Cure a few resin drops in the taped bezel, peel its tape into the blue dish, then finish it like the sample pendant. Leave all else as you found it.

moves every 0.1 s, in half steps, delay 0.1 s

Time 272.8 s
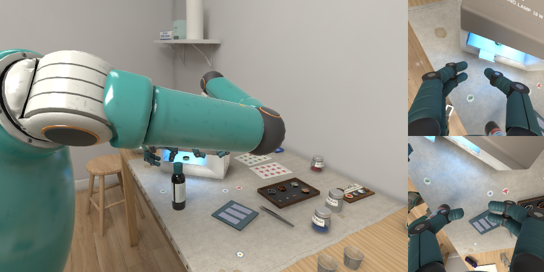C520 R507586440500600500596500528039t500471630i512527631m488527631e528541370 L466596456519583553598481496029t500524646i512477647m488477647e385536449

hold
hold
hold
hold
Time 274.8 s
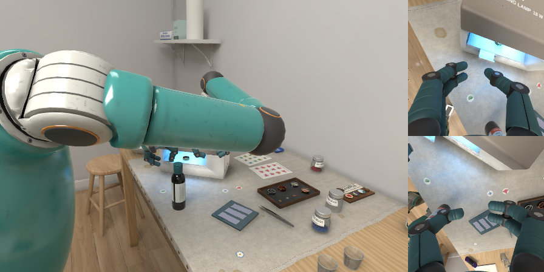C520 R507586440500600500596500528039t500471630i512527631m488527631e528541370 L466596456519583553598481496029t500524646i512477647m488477647e385536449

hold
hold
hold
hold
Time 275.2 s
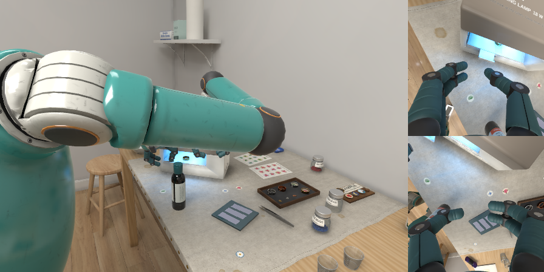C520 R507586440500600500596500528039t500471630i512527631m488527631e528541370 L466596456519583553598481496029t500524646i512477647m488477647e385536449

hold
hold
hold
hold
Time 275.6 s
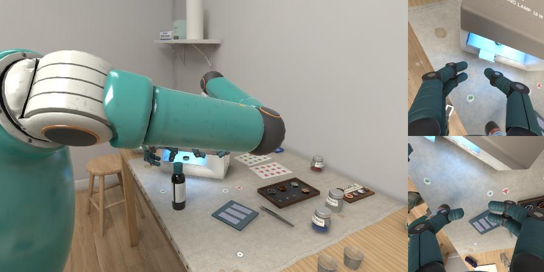C520 R507586440500600500596500528039t500471630i512527631m488527631e528541370 L466596456519583553598481496029t500524646i512477647m488477647e385536449

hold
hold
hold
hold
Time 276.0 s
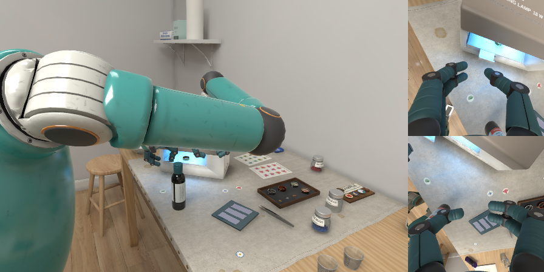C520 R507586440500600500596500528039t500471630i512527631m488527631e528541370 L466596456519583553598481496029t500524646i512477647m488477647e385536449

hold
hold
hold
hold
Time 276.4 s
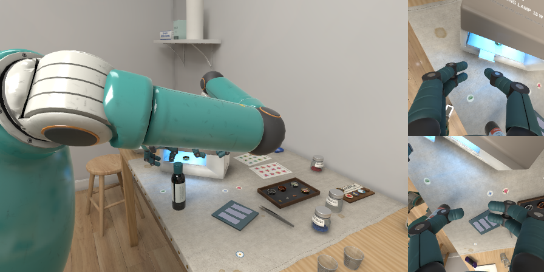C520 R507586440500600500596500528039t500471630i512527631m488527631e528541370 L466596456519583553598481496029t500524646i512477647m488477647e385536449

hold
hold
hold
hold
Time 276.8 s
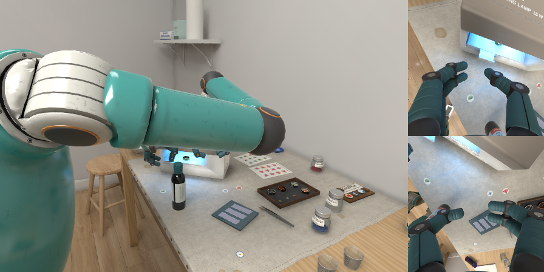C520 R507586440500600500596500528039t500471630i512527631m488527631e528541370 L466596456519583553598481496029t500524646i512477647m488477647e385536449

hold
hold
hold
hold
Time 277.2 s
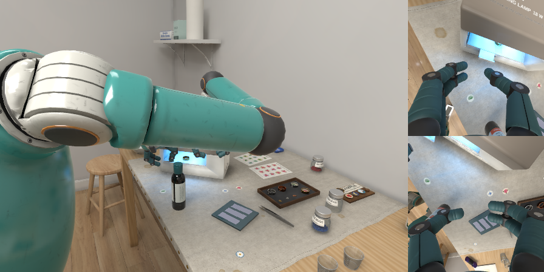C520 R507586440500600500596500528039t500471630i512527631m488527631e528541370 L466596456519583553598481496029t500524646i512477647m488477647e385536449

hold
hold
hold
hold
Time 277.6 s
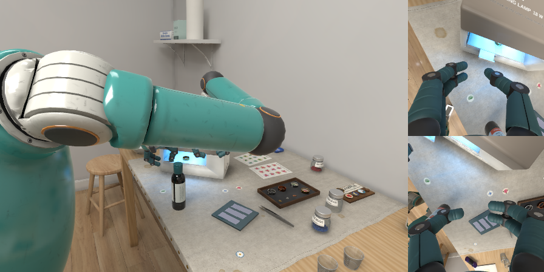C520 R507586440500600500596500528039t500471630i512527631m488527631e528541370 L466596456519583553598481496029t500524646i512477647m488477647e385536449

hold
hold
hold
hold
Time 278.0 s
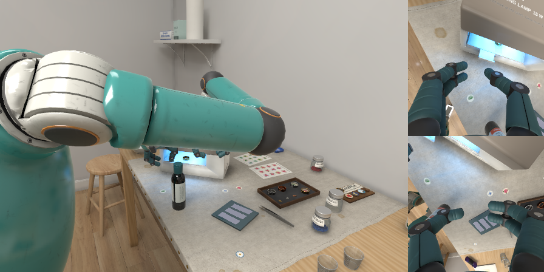C520 R507586440500600500596500528039t500471630i512527631m488527631e528541370 L466596456519583553598481496029t500524646i512477647m488477647e385536449

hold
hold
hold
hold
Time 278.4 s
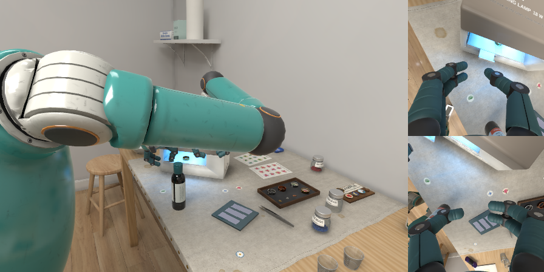C520 R507586440500600500596500528039t500471630i512527631m488527631e528541370 L466596456519583553598481496029t500524646i512477647m488477647e385536449

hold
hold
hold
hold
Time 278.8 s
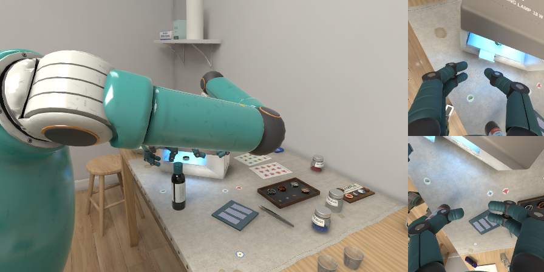C520 R507586440500600500596500528039t500471630i512527631m488527631e528541370 L466596456519583553598481496029t500524646i512477647m488477647e385536449

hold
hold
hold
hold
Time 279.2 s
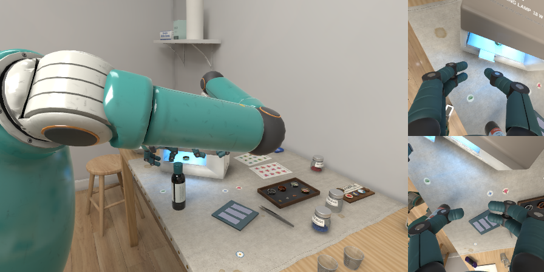C520 R507586440500600500596500528039t500471630i512527631m488527631e528541370 L466596456519583553598481496029t500524646i512477647m488477647e385536449

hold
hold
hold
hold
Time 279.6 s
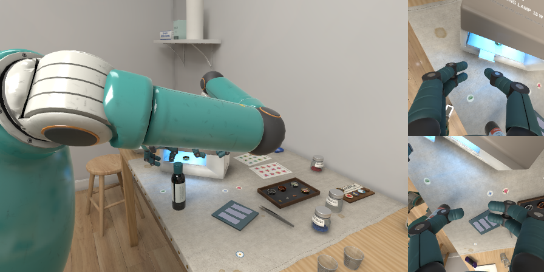C520 R507586440500600500596500528039t500471630i512527631m488527631e528541370 L466596456519583553598481496029t500524646i512477647m488477647e385536449

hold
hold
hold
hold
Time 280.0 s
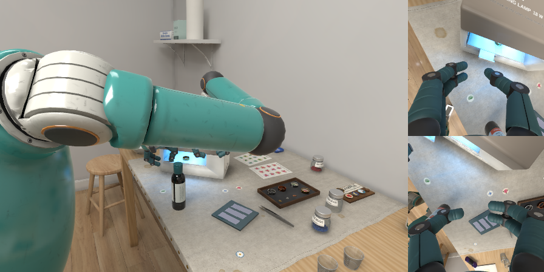C520 R507586440500600500596500528039t500471630i512527631m488527631e528541370 L466596456519583553598481496029t500524646i512477647m488477647e385536449

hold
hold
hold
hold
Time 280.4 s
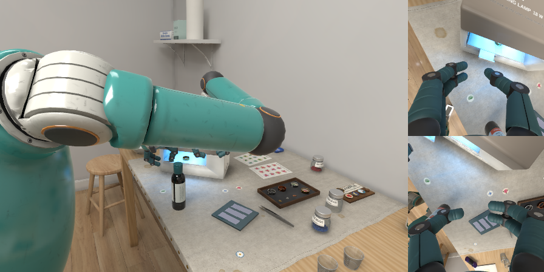C520 R507586440500600500596500528039t500471630i512527631m488527631e528541370 L466596456519583553598481496029t500524646i512477647m488477647e385536449

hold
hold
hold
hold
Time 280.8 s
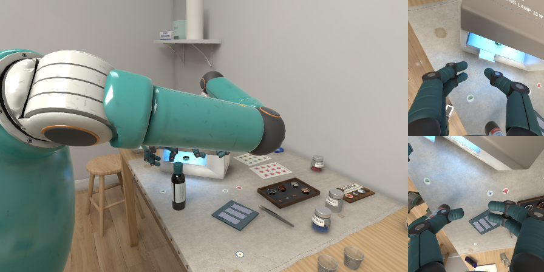C520 R507586440500600500596500528039t500471630i512527631m488527631e528541370 L466596456519583553598481496029t500524646i512477647m488477647e385536449

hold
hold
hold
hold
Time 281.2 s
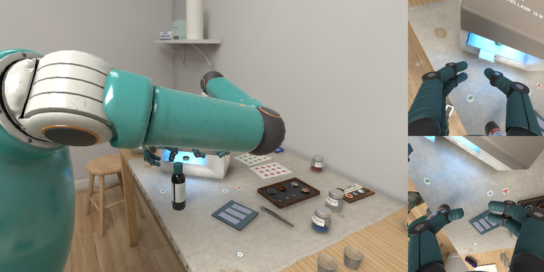C520 R507586440500600500596500528039t500471630i512527631m488527631e528541370 L466596456519583553598481496029t500524646i512477647m488477647e385536449

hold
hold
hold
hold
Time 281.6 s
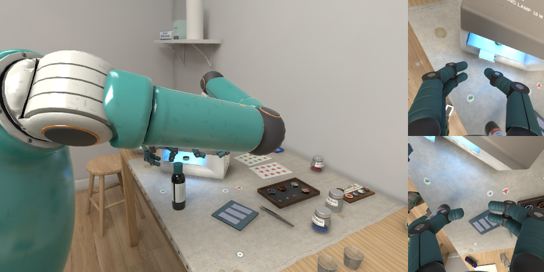C520 R507586440500600500596500528039t500471630i512527631m488527631e528541370 L466596456519583553598481496029t500524646i512477647m488477647e385536449

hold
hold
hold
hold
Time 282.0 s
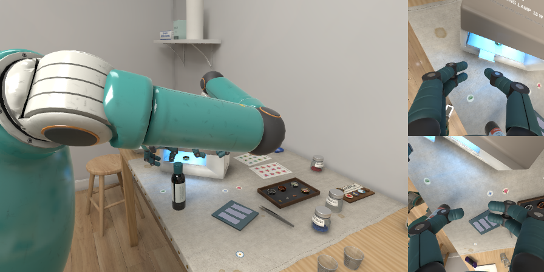C520 R507586440500600500596500528039t500471630i512527631m488527631e528541370 L466596456519583553598481496029t500524646i512477647m488477647e385536449

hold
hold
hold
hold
